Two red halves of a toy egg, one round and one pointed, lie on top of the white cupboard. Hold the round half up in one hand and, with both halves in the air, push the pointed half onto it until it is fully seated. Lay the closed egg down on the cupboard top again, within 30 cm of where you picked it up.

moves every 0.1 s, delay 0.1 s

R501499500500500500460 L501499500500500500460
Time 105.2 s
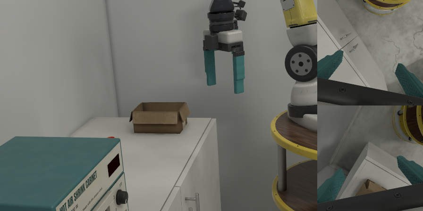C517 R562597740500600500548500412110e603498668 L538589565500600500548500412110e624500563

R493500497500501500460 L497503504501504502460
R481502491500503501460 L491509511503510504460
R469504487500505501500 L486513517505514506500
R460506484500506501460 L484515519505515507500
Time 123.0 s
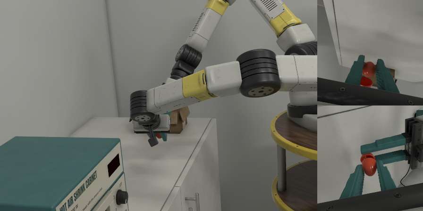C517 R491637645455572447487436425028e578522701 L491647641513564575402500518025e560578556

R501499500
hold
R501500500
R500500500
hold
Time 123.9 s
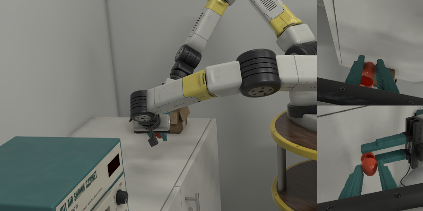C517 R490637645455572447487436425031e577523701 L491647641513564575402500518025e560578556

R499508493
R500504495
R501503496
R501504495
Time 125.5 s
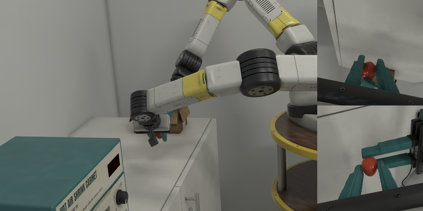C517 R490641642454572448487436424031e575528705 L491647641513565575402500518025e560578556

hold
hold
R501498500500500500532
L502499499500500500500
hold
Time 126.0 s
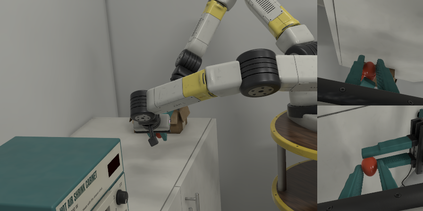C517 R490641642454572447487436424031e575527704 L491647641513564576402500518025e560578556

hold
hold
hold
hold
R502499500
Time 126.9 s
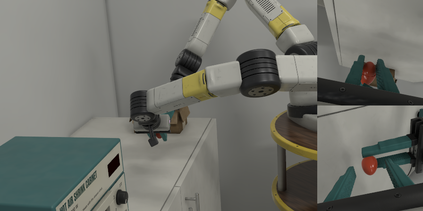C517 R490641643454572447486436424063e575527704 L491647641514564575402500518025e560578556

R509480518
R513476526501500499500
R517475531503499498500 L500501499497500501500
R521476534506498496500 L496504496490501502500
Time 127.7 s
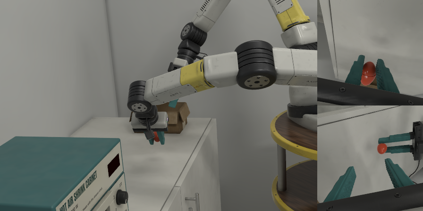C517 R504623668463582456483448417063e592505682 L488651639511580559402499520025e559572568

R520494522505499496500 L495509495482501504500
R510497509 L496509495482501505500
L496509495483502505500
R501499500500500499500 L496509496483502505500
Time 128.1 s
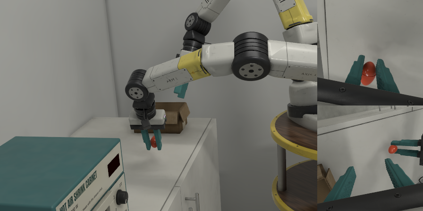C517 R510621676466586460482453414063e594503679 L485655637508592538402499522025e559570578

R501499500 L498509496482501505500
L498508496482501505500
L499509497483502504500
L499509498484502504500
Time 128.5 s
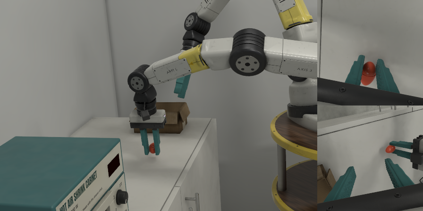C517 R510621676467586460481453414063e594503679 L483659635502599512403499525025e560571591

L500509498487501504500
L501508499
L502507499
L502503499500500500500
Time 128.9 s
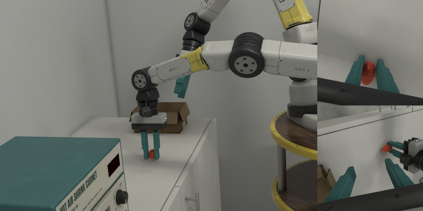C517 R510621676467586460482453414063e594503679 L483664635498600494404500526025e562575601

hold
L501499500
hold
hold
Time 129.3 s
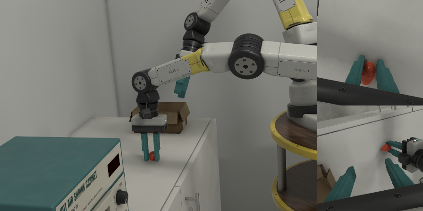C517 R510621676467586460482453414063e594503679 L483664634498600494404500526025e561576601

hold
L502499499500500500537
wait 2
L502499500
hold
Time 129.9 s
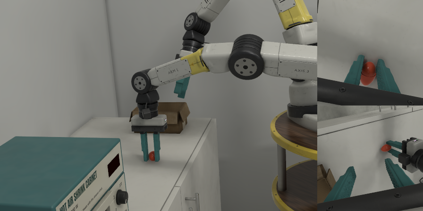C517 R510621676467586460482453414063e594503679 L483664634498600494404500526038e561576601

hold
L502491499
L502478499
L501464499
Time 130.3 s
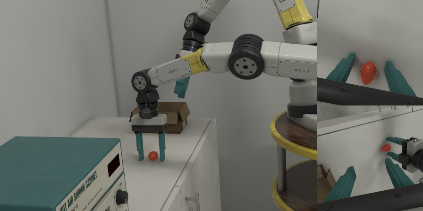C517 R510621676467586460482453414063e594503679 L483663635498600494404500526062e562575601

L502455500
L502451500
L502452499
L502464499
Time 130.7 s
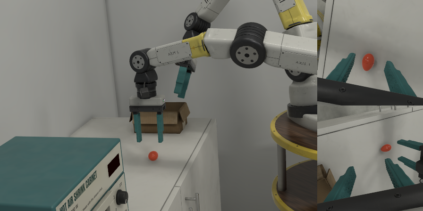C517 R510621676467586460482453414063e594503679 L483645635498600494404500526062e564567601

L503484499
L503498499
L502500499
hold
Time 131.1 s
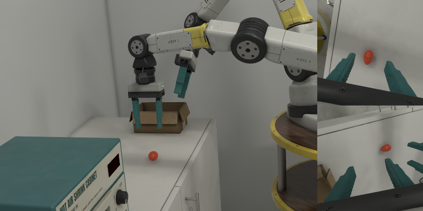C517 R510621676467586460482453414063e594503679 L483636634498600494404500526062e564564602

hold
hold
hold
hold
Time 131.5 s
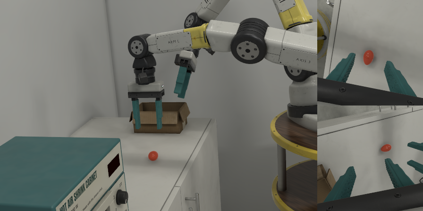C517 R510621676467586460482453414063e594503679 L483636634498600494404500526062e564564602

hold
hold
hold
hold
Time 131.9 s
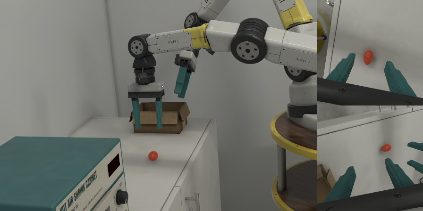C517 R510621676467586460482453414063e594503679 L483636634498600494404500526062e564564602

done
